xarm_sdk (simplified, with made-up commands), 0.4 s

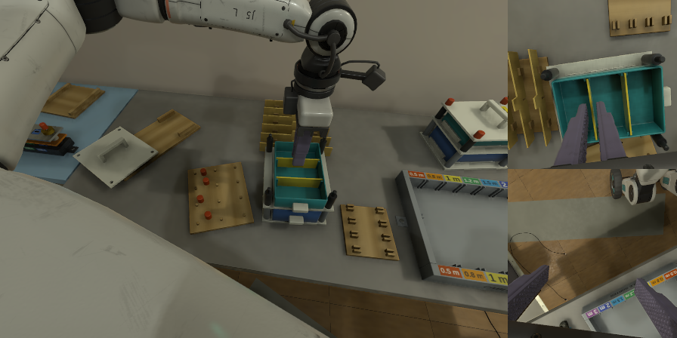R 330 -425 218, 0 0 -100, 30 95 0, 128. L 479 114 111, 0 0 -100, -90 -43 0, 14. Base. Head 29 52. Camera 136 36 494, 54 30 -78, 48 -88 0
right.set_servo_cartesian([329.6, -425.3, 218.3, -179.8, 0.0, 162.5])
right.set_gripper_position(850)
left.set_servo_cartesian([479.3, 113.8, 111.4, 179.8, 0.1, -64.6])
left.set_gripper_position(91)
base.move(0.0, 0.0, 0.0)
head.move(28.6, 51.6)

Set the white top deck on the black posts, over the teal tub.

right.set_servo_cartesian([329.4, -425.2, 218.4, -179.8, 0.0, 162.5])
left.set_servo_cartesian([455.4, 187.9, 139.9, 180.0, 0.0, -55.3])
left.set_gripper_position(239)
base.move(-0.1, 0.0, 0.0)
